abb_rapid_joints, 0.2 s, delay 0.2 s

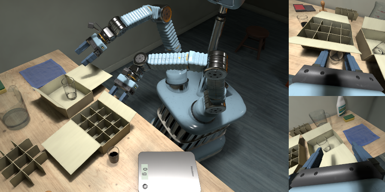R joints -33 17 -10 80 -47 37 -143, 665 -125 159, 86 3 -50, 4 -100 0, 93. L joints -24 18 11 101 -84 61 -88, 605 122 62, 80 34 -50, 39 -92 0, 51. Torso joints 248. Camera 805 812 813, -32 -63 -71, -90 43 3
T_ROB_R: MoveAbsJ [-32.7,16.9,-10.2,79.8,-46.5,37.5,-143.2], vmax, fine, tool0;
T_ROB_R: g_MoveTo 93.2;
T_ROB_L: MoveAbsJ [-24.5,17.9,10.6,100.8,-84.5,61.3,-88.0], vmax, fine, tool0;
T_ROB_L: g_MoveTo 51.2;
Set_torso [248.3];

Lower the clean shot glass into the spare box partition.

T_ROB_L: MoveAbsJ [-24.5,17.8,10.5,101.2,-84.8,61.1,-87.4], vmax, fine, tool0;
T_ROB_L: g_MoveTo 46.7;
